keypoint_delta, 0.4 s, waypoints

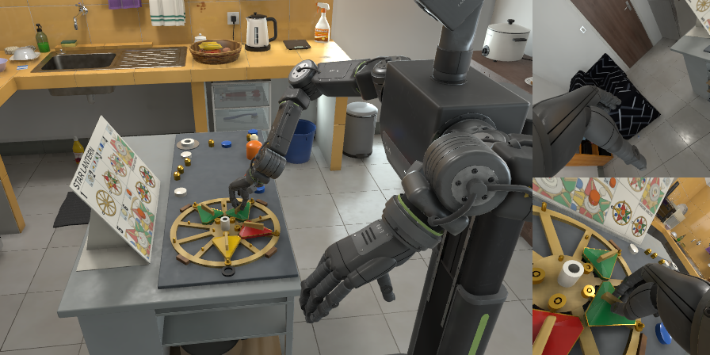R -84 779 1109, -2 100 1, -84 -2 55, 3, tips 12 31 105, 20 46 106, 5 48 105, -9 36 47, -18 35 43. L 97 403 382, 0 100 0, 99 0 11, 81, tips 13 10 103, 18 -89 104, 3 -90 105, -11 -90 102, -24 -88 86. Base. Camera 830, 0 52 85, 100 0 0

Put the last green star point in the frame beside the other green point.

R500501500509500495492499506t500493500i500508500m500507500r500499501l500500501 L500500500t500500500 B500500500
